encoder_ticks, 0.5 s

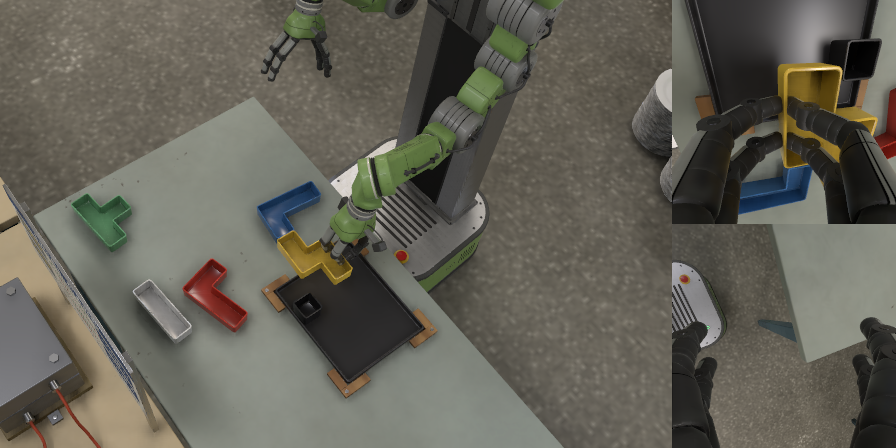R joints 9 -36 34 138 133 153 133, 341 -171 992, 37 21 -91, 90 -31 29, 126, tips 18 -74 147, 18 74 147, -18 74 147, -18 -74 147. L joints 7 -3 53 68 137 130 -60, 573 237 950, 26 -4 -97, 96 -12 26, 0, tips 18 5 146, 18 -7 145, -18 -6 145, -18 6 145. Torso joints 746. Base. Camera 1223 782 2512, -38 -33 -86, -74 67 7
2151,1634,2437,3617,3559,3787,3558,126,18,-74,147,18,74,147,-18,74,147,-18,-74,147,2123,2018,2646,2822,3608,3526,1371,0,18,5,146,18,-7,145,-18,-6,145,-18,6,145,746,0,0,2048

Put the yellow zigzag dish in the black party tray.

2151,1634,2437,3617,3559,3787,3558,126,18,-74,147,18,74,147,-18,74,147,-18,-74,147,2269,2062,2618,2777,3656,3495,1282,0,18,-22,127,18,30,119,-18,31,119,-18,-31,118,746,0,0,2048
